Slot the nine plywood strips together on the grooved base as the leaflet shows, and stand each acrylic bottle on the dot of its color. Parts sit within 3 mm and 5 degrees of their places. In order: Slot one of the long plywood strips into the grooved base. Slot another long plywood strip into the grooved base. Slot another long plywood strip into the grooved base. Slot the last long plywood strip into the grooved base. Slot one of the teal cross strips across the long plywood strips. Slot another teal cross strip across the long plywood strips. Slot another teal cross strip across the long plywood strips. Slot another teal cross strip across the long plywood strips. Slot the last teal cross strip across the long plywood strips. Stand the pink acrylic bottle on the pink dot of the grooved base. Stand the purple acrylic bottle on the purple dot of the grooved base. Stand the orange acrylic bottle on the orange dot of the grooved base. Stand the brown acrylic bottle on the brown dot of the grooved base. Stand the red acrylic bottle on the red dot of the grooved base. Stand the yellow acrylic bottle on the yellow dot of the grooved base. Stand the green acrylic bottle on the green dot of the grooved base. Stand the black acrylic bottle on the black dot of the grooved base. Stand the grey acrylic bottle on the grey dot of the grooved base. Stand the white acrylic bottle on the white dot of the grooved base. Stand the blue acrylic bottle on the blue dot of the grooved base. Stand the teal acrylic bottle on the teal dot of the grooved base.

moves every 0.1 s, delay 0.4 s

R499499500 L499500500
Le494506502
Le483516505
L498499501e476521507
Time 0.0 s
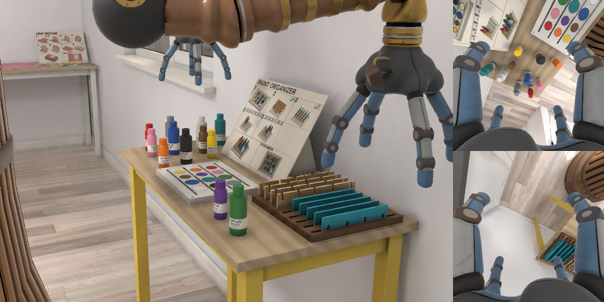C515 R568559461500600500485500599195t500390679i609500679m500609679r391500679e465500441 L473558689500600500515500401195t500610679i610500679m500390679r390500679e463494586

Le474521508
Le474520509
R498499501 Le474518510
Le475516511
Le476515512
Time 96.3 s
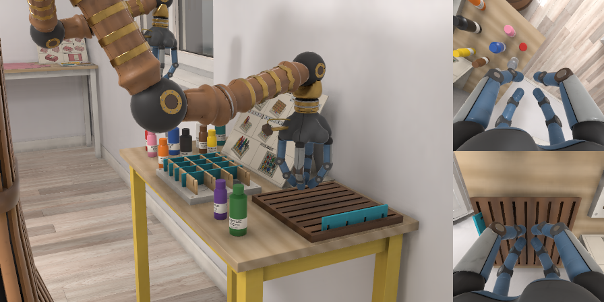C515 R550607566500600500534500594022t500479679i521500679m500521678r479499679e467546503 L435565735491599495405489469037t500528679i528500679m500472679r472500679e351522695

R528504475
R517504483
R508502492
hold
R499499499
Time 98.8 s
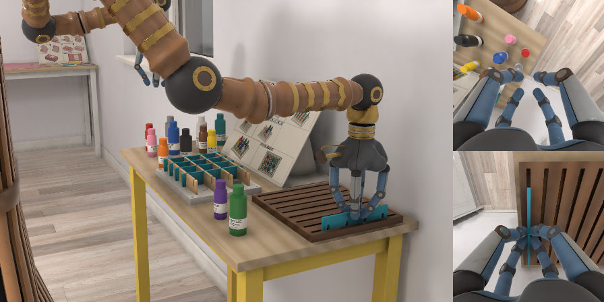C515 R577617544500600499534501594012t500485680i516501680m500517680r485500680e483536498 L435570726493600497401492487037t500528679i528500679m500472679r472500679e342517697

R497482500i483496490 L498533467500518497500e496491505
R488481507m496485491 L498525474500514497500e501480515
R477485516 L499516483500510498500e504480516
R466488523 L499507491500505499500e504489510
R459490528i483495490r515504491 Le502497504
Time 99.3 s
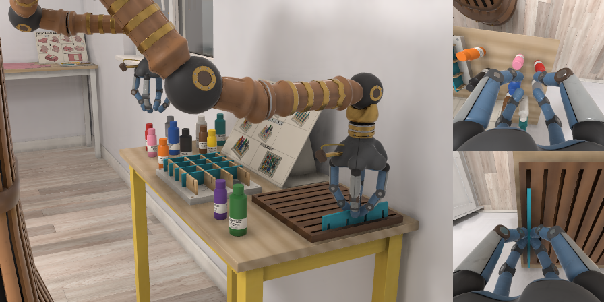C515 R577616544500600499534501594007t500487678i514502678m502513677r488498677e483536498 L434590707497600499403497526037t500528679i528500679m500472679r472500679e332509699

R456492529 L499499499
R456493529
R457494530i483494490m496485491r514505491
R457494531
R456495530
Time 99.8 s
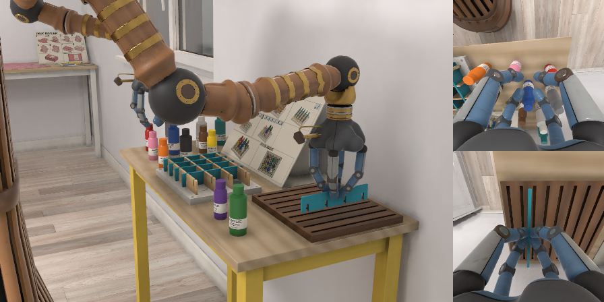C515 R565608552501600499534500594007t500487678i514502678m502513677r488498677e474542499 L434598699500600500409499541037t500528679i528500679m500472679r472500679e333502704

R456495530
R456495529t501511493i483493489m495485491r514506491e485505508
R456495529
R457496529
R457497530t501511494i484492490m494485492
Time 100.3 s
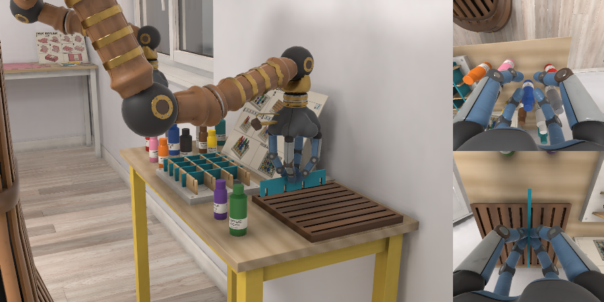C515 R540604571501600499534500594007t500487678i514502678m502513677r488499677e460549505 L434598700500600500409500541037t500528679i528500679m500472679r472500679e333502704

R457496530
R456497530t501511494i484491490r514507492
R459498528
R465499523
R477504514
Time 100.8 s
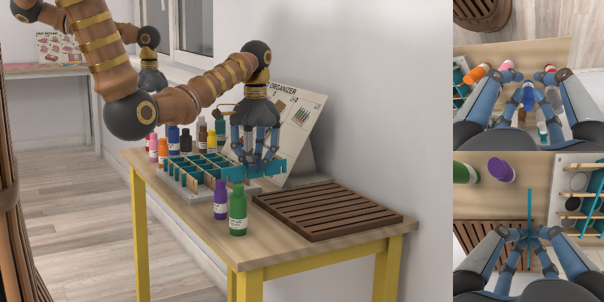C515 R516602588501600499534501594007t500487677i513502677m501513677r488499677e450552510 L434598700500600500409500541037t500528679i528500679m500472679r472500679e333502704

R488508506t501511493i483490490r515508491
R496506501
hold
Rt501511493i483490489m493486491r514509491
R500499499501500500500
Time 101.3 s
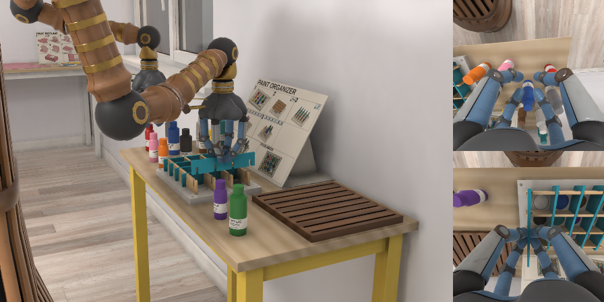C515 R496602602500600499534501594007t500487678i513501678m501513677r488499678e446553514 L434598700500600500409500541037t500528679i528500679m500472679r472500679e333502704

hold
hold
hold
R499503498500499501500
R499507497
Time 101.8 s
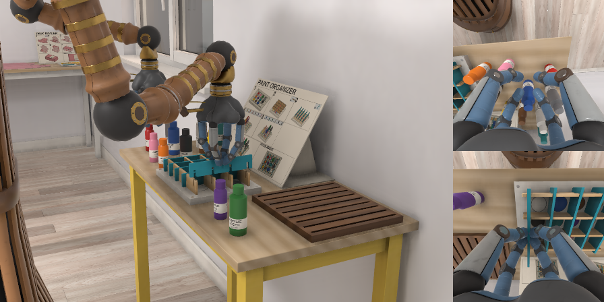C515 R496603603500600499534501594007t500487678i513501678m501513677r488499677e445554514 L434598700500600500409500541037t500528679i528500679m500472679r472500679e333502704

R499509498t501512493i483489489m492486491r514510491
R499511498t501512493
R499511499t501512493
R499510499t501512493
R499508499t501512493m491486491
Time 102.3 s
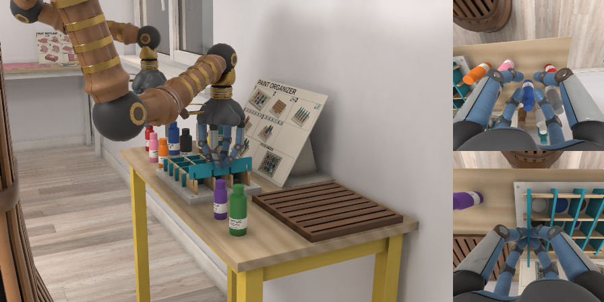C515 R495606603499600500533501594007t500487678i513501678m501513677r488499677e444554514 L434598700500600500409500541037t500528679i528500679m500472679r472500679e333502704

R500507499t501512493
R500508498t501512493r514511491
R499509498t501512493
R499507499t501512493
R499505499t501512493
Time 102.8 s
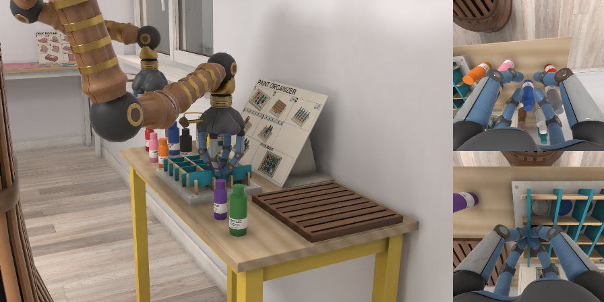C515 R495611603499600500533501594007t500487678i513501678m501513677r488499677e443554514 L434598700500600500409500541037t500528679i528500679m500472679r472500679e333502704

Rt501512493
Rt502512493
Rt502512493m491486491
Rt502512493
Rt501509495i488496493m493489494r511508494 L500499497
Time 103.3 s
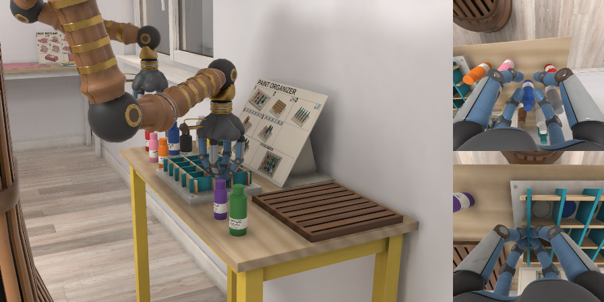C515 R495615603499600500533501594007t500487677i513501677m501513677r488499677e442554514 L434598700500600500409500541037t500528679i528500679m500472679r472500679e333502704

Rt500503498i496497498m497496498r504503498 L501499490500499499500
R500501499t500499500i501500500m500501500r499500500 L503499481
Rt500499500i501499500m500501500r499500500 L506499472500498500500
R499500499t500498500i502499500m499502500r498501500 L508499466500497500500
R499497498t500498500i503499500m499503500r497501500 L506499470501497500500
R499494498t500496500i505499500m499505500r496501500 L503499478500498500500
R499487497r496501500 L501499489
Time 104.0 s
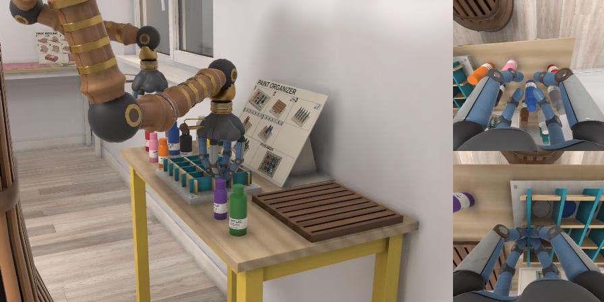C515 R496615603499600500533501594009t500486678i514502678m502514677r487498678e442554514 L435598696501600500408501540037t500528679i528500679m500472679r472500679e333503703

R499479495r498500500 L500499496
R499473486r497501500
R500471475t500499501i502499501m499501501r497501501
R500477464t500498501m499501501
R500485456m499501501
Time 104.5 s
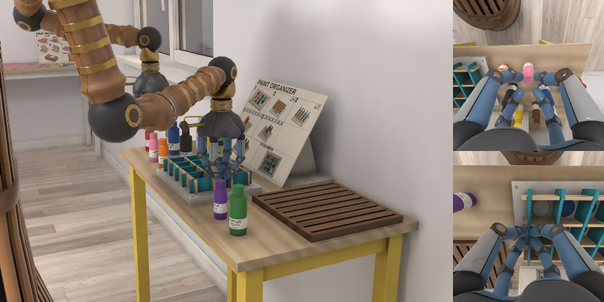C515 R496612602499600500533501594018t500481678i518501678m501519677r483499678e442554514 L437598683500600500407501536037t500528679i528500679m500472679r472500679e336509701

R499491453
R499495452m500501501
R500498453r499500500
R500499456499500499500e466499505
R499499465e474499506
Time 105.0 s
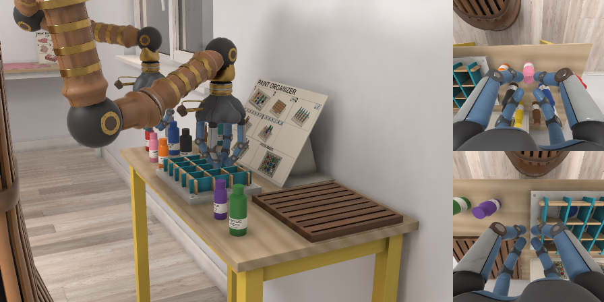C515 R496600588499600501533499594022t500479679i520500678m500521678r479500679e430557511 L438598683500600500407501536037t500528679i528500679m500472679r472500679e336509701

R499500476e486499503
R500500487e496499501
hold
hold
hold
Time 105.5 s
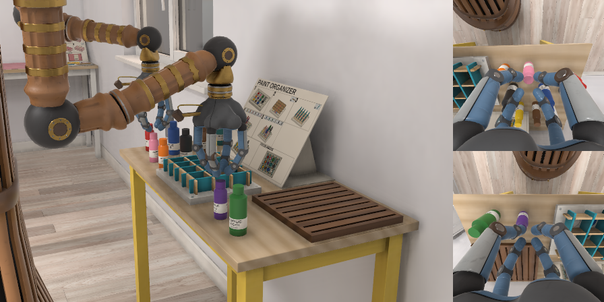C515 R495598565500600501533499594023t500479679i521500678m500522679r479500679e409557513 L437598683500600500407501536037t500528679i528500679m500472679r472500679e336509701

L499509499
L499518499501500500500
L500519498
L500515498
L499508499
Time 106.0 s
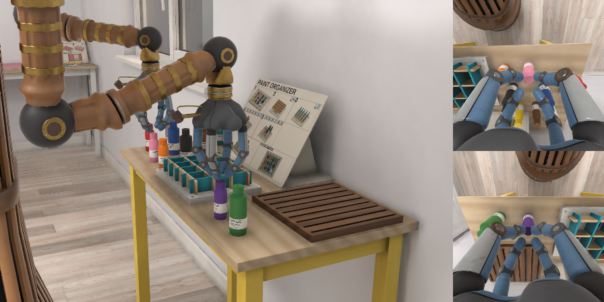C515 R496598562500600500533500594023t500479679i521500678m500522679r479500679e408557513 L438598683500600500407501536037t500528679i528500679m500472679r472500679e336508701

hold
L499499499
hold
Lt500497500i497500500m500503500r503500500
Lt500494500i495500500m500505500r505500500
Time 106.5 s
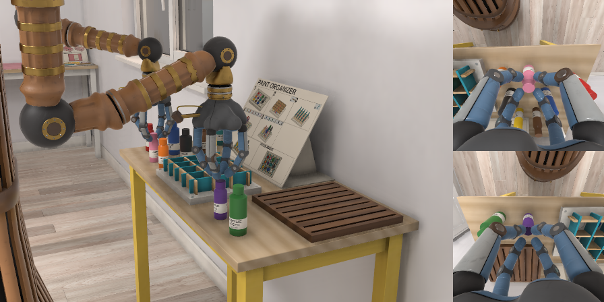C515 R496598562500600500533500594023t500479679i521500678m500522679r479500679e408557513 L438607683500600500407500536037t500528679i528500679m500472679r472500679e338511699

Li495500500m500505500r505500500
Lt500494500i494500500m500506500r506500500
Lt500494500i494500500m500506500r506500500
Lt500494500i494500500m500506500r506500500
Lt500498499i497500499m500503499r502500499
Lt500494495i491500494m500510494r509500494
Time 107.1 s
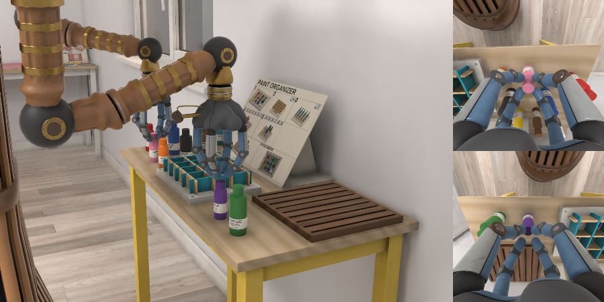C515 R496598562500600500533500594023t500479679i521500678m500522679r479500679e408557513 L438607683500600500407500536028t500524679i524500679m500476679r476500679e337511699

Lt500489493i484500490m500517490r516500490
Lt500486492i480500488m500520488r520500488
L499497498
L500487498r519500490
L502475498i482500490
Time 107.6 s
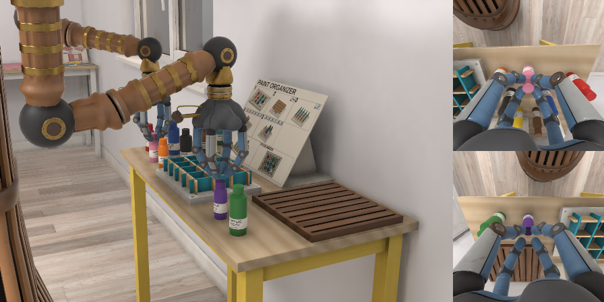C515 R495598562500600500533500594023t500479679i521500678m500522679r479500679e408557513 L437607683500600500407500536022t500521679i521500680m500479680r479500679e337511699

L509463497
L516455493500499501500
L521453489
L525456484
L528466476
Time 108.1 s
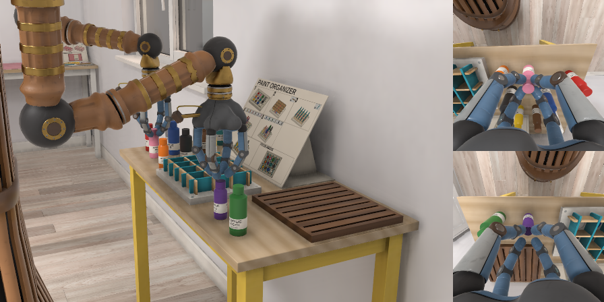C515 R495598562500600500533500594023t500479679i521500678m500522679r479500679e408557513 L438601683501600501407500536020t500520678i520500678m500480679r480500678e337510701

L531479468
L534492463
L536502461500499500500
L538508463
L540510466
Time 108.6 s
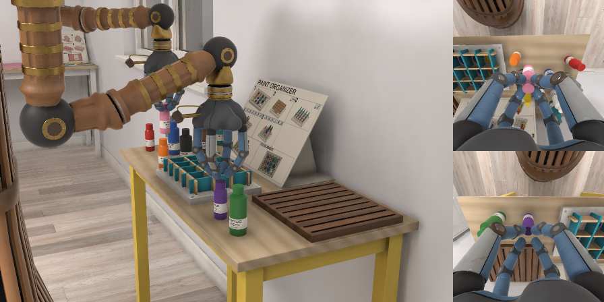C515 R496598562500600500533500594023t500479679i521500678m500522679r479500679e408557513 L450579676500600500406500535020t500520678i520500678m500480679r480500679e350508706

L541511468500500499500
L541512469
L540512470
L538512471
L529512478500499498500
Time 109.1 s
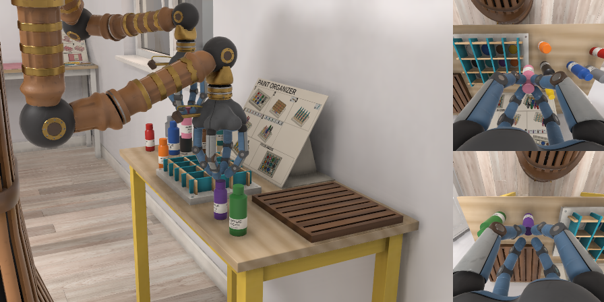C515 R496598562500600500533500594023t500479679i521500678m500522679r479500679e408557513 L470580657499600500406499534020t500520678i520500678m500480679r480500679e378517702

L518510486
L508505493
Li482501490m501519489r518499490
hold
hold
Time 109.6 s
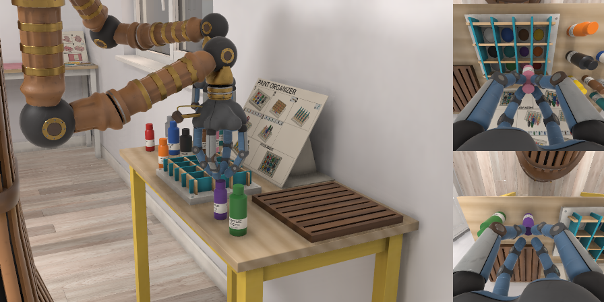C515 R496598562500600500533500594023t500479679i521500678m500522679r479500679e408557513 L491587642499600500406499533020t500520678i520500678m500480679r480500679e401522693

hold
hold
hold
L499500500
hold
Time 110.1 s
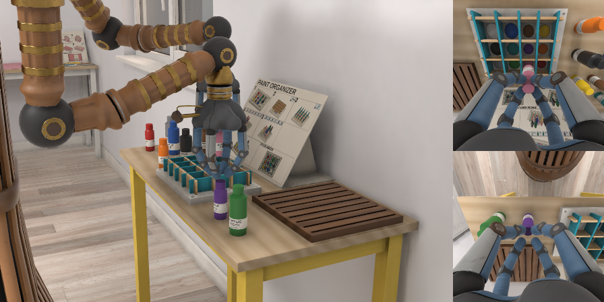C515 R495598562500600500533500594023t500479679i521500678m500522679r479500679e408557513 L493589640500600500406500533020t500520678i520500678m500480679r480500679e402523691

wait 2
Rt500494500i506500501m500505500r495500501 L499502498
Rt500493500i508500501m500507500r493500501 L499507498
Ri507500500r494500500 L499513498
L499516498e501502498
Rm500501500 L499517499
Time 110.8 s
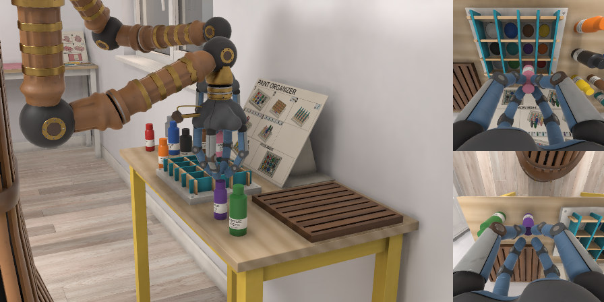C515 R495598562500600500533500594023t500479679i521500678m500522679r479500679e408557513 L493589641500600500406500533020t500520678i520500678m500480679r480500679e402523691

R499501499 L499517500
R500509499 L500513499
R500518499 L500509499
R500519499 L499505498
R500516499 L499503499
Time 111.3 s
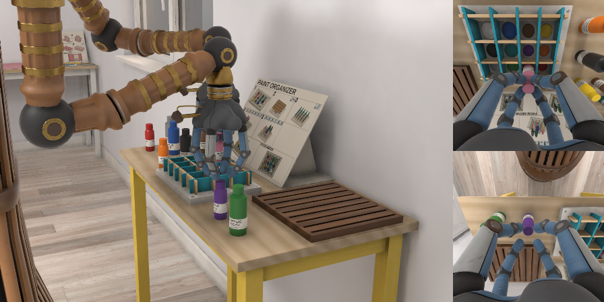C515 R496598562500600500533500594037t500472679i528500679m500528679r472500679e408557513 L493597640500600500406500533020t500520678i520500678m500480679r480500679e401524690

R500509499
hold
hold
Rt500503500i498500500m500497500r503500500 L499500498t500490495i486501493m501515492r514499493
Rt500505500i495500500m500494500r505500500 Lt500497499i495500498m500505498r505500498
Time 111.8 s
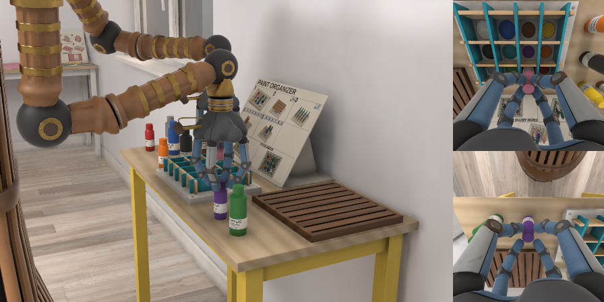C515 R496606562500600500533500594037t500472679i528500679m500528679r472500679e406557513 L493602640500600500406500533020t500520678i520500678m500480679r480500679e401526689

Rt500505500 Lt500501500i501500500m500499500r499500500
Rt500505500i495500500m500494500r505500500 Lt500501500i501500500m500499500r499500500
Rt500505500i495500500m500494500r505500500 L499499499t500502499i502500499m500498499r498500499
Rt500505500i495500500m500494500r505500500 L499496499t500502499i502500499m500498499r498500499
Rt500500499i495500500m500499499r503500500 L499487499t500506500i506500500m500494500r494500500
R499498499t500504498i496500498m500494497r505500498 L498477500
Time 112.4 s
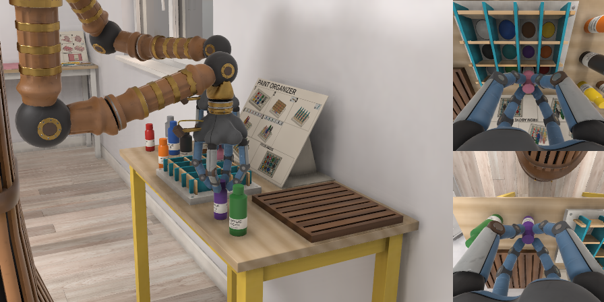C515 R496607562500600500533500594028t500476679i525500679m500524679r476500679e406557513 L493602640500600500406500533022t500521679i521500679m500479679r479500679e401526689

R499488500t500509495i490500494m500487493r512500494 L492469506
R499478501t500514493i483500490m500480489r519500489 L487468513
R499481502t500515492i481499489m500478488r520500488 L488479512
R498490503m500479488 L492492506
R498494504t500514493i482499490 L494497504
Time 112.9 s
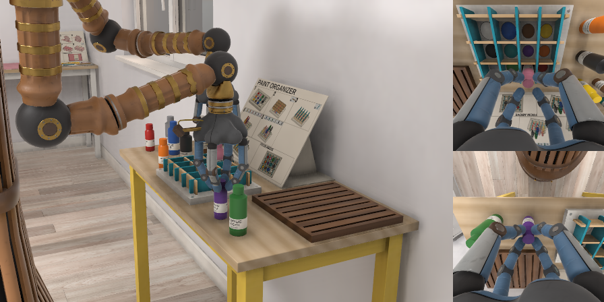C515 R496606562500600500533500594023t500479679i521500679m500521680r479500680e406557513 L492595641500600500406500533034t500527679i527500679m500473679r473500679e401525690

R499495504 L495497503
R499495503 L495497503e499495505
R498495503 L495497503e499495505
R498495504 L495497504e497497503
R498495504 L494497504
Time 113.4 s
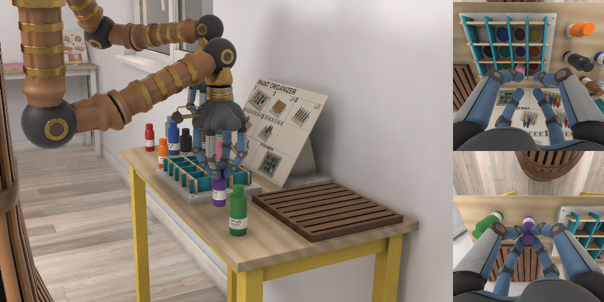C515 R495599564500600500533500594020t500480679i520500678m500520679r480500679e409557513 L487588646501600500406501533036t500528679i528500679m500472679r472500679e395522694

R498494504 L494497504
R498494503 L495497503
R499495503 L495497503
R498496503e503500504 L495497503
R497496503e499499510 L495497503
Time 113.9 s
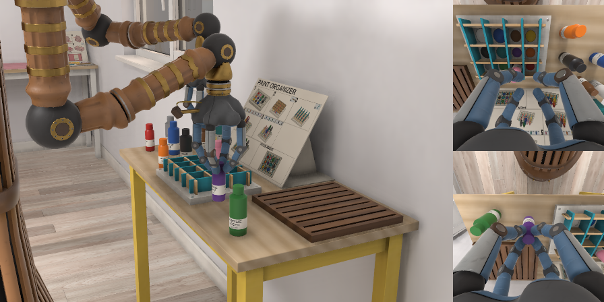C515 R495596567500600500533500594020t500480679i520500678m500520679r480500679e411557512 L485586649500600500406500533036t500528679i528500679m500472679r472500679e392521697

R498495503e498499512 L494497504
R498494506e499498514 L494497505
R498495509e498498517 L492498506
R498496511e497497518 L491498507
R496496512e496497518 L490497508
